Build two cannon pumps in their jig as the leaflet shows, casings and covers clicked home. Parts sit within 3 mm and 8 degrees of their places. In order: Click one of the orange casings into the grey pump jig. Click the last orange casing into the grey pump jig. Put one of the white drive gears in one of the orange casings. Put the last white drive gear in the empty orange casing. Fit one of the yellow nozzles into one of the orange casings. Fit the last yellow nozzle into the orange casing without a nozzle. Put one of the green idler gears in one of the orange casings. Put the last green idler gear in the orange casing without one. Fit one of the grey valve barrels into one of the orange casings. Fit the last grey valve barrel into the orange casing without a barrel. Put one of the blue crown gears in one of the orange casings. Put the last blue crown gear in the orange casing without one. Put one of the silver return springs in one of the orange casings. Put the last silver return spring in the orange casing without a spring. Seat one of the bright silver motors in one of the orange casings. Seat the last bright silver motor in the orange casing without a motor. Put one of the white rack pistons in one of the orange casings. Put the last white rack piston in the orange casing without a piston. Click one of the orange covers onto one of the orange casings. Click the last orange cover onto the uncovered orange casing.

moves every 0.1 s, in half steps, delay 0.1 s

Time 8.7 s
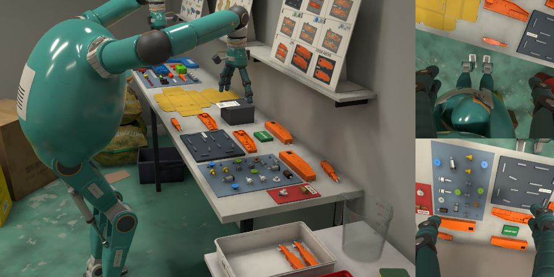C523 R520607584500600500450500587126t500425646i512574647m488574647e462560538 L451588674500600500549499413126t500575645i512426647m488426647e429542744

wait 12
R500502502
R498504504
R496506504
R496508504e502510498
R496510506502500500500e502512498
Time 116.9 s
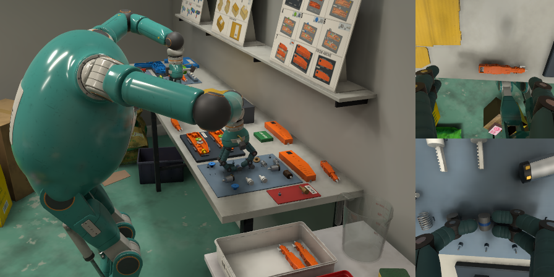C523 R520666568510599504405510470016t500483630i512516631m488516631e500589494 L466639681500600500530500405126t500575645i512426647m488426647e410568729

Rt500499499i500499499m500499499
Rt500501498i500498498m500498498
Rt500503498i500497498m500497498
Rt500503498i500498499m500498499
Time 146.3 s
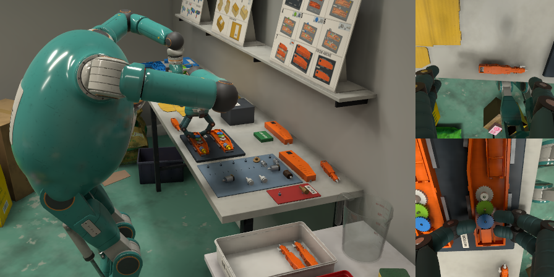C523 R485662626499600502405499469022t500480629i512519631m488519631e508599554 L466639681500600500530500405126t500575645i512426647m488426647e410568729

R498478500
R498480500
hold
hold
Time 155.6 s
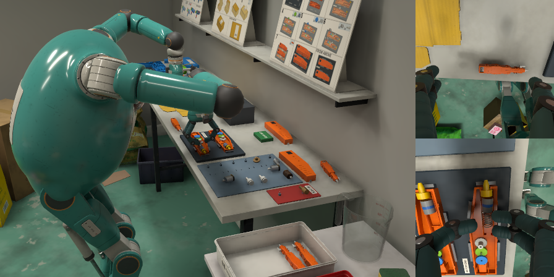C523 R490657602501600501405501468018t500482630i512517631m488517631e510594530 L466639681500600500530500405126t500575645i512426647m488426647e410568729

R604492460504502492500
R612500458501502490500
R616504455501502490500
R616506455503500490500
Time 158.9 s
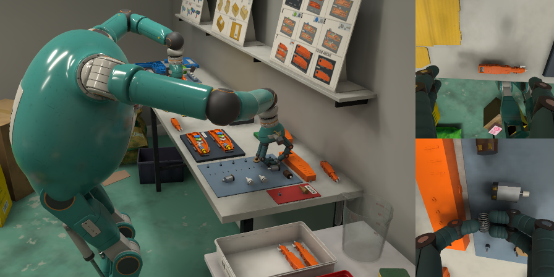C523 R553666578520598507407521469010t500485629i512513630m488513631e506592510 L466639681500600500530500405126t500575645i512426647m488426647e410568729

R496472502
R489462511498500502500
R466462530496500506500
R443468549494500508500
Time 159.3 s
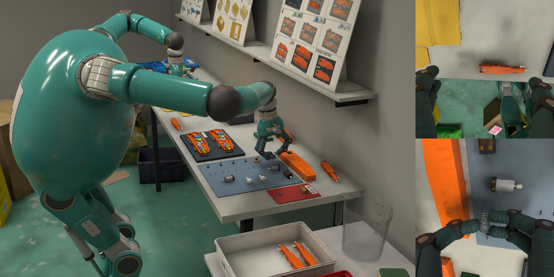C523 R551660580519598506407520469010t500485629i512513630m488513631e507589510 L466639681500600500530500405126t500575645i512426647m488426647e410568729

R425474562490500509500
R420478567490500507500
R416484571490500509500
R416488571490500509500e514496573
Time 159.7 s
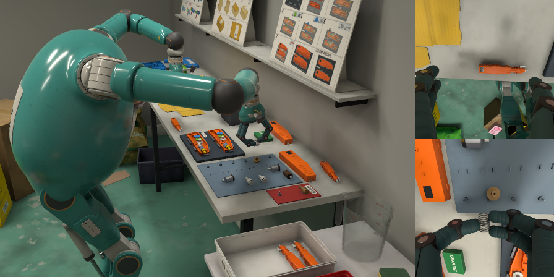C523 R535654593514599500406513468010t500485629i512513630m488513631e510588519 L466639681500600500530500405126t500575645i512426647m488426647e410568729

R416494569488500509500e511498580
R418502565488500509500e505506580
R429516554490500509500
R442528537492502508500
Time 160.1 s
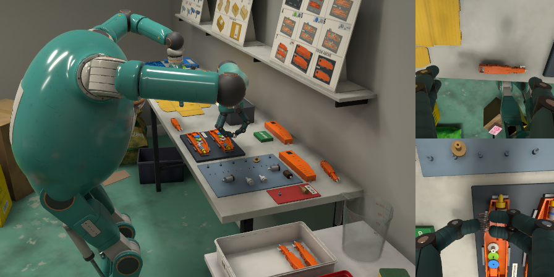C523 R516654608507599492406504468010t500485629i512513630m488513631e512588535 L466639681500600500530500405126t500575645i512426647m488426647e410568729

R463532518494502506500
R482528507
R494518502
hold
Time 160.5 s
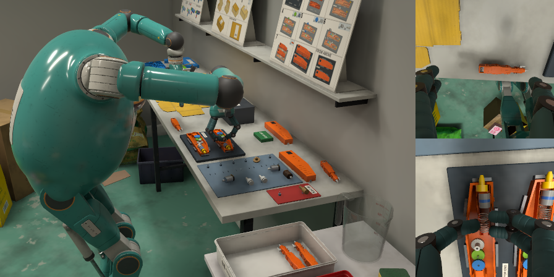C523 R509660611504599489405500468010t500485629i512513630m488513631e511593543 L466639681500600500530500405126t500575645i512426647m488426647e410568729

hold
hold
R502504496
R504510492500498500500
R502510494
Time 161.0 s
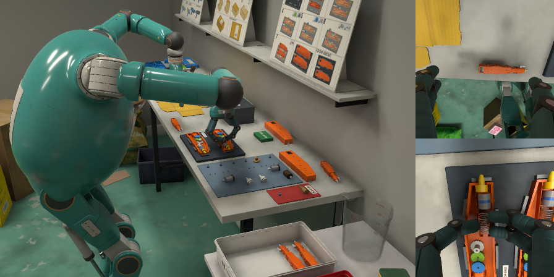C523 R509661611504599489405500468010t500485629i512513630m488513631e511593543 L466639681500600500530500405126t500575645i512426647m488426647e410568729

R500506498
R498504502
R498502504502500502500
R500502502508500504500
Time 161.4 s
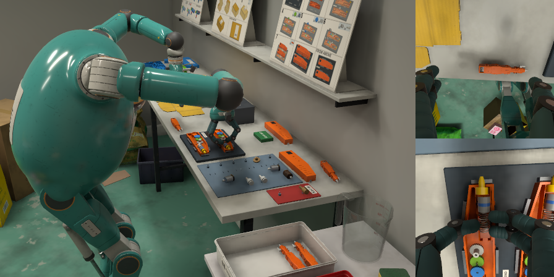C523 R509662610504599489405500467010t500485629i512513630m488513631e511594542 L466639681500600500530500405126t500575645i512426647m488426647e410568729

R502502500512500503500
R500502498514500503500
R500502498514500505500
R500502498510500503500
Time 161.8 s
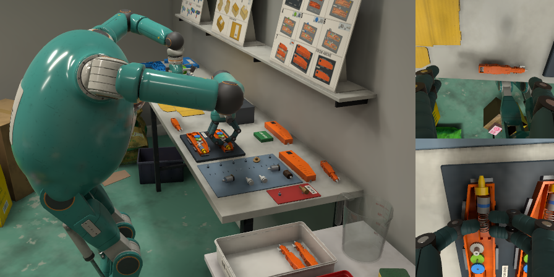C523 R509663610501600498405500468010t500485629i512513630m488513631e511595538 L466639681500600500530500405126t500575645i512426647m488426647e410568729

hold
hold
Rt500503499m500498499
Rt500501500i500499500m500499500
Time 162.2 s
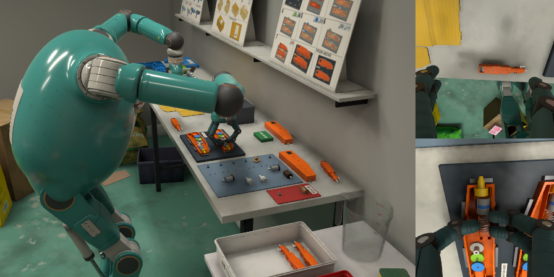C523 R509663610500600501405500468010t500485629i512513630m488513631e511596535 L466639681500600500530500405126t500575645i512426647m488426647e410568729

Rt500499500i500501500m500501500
Rt500498500i500502500m500502500
Rt500496500i500504500m500504500
Rt500495500i500505500m500505500
